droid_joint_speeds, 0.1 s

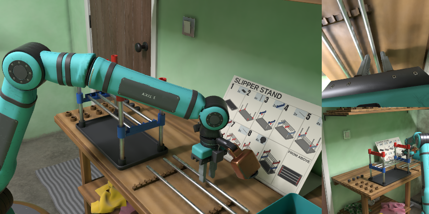R joints 20 19 87 0 73 49, 797 -262 44, 0 0 -100, 93 37 0, 30. Base. Camera 428 -1048 671, 23 88 -41, 97 -25 2

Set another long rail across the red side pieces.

[0.00, 0.01, 0.03, 0.00, -0.04, 0.00, 0.72, 0.000, 0.000, 0.00]
